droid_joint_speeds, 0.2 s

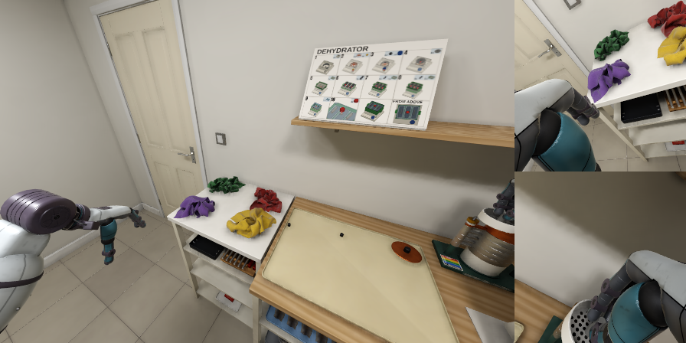R joints 60 68 -31 85 57 -69 24, 744 -653 310, 9 -2 -100, 95 -28 10, 3, tips 21 44 153, 34 65 155, 8 69 154. L joints -9 46 43 131 53 -91 15, 418 551 212, 0 0 -100, -98 -18 0, 119, tips 21 14 152, 30 -130 154, 6 -130 154. Torso joints 556. Base. Camera 134 22 685, 86 22 -47, 25 -97 0

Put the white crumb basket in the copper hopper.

[0.15, -0.02, 0.06, -0.48, 0.06, 0.04, -0.37, 1.00, 0.000, 0.000, 0.000, 0.000, 0.000, 0.000, 0.000, 0.000, 0.000, 0.00, 0.00, 0.00, 0.00, 0.00, 0.00, 0.00, 0.00, 0.000, 0.000, 0.000, 0.000, 0.000, 0.000, 0.000, 0.000, 0.000, 0.000, 0.000, 0.000, 0.00]
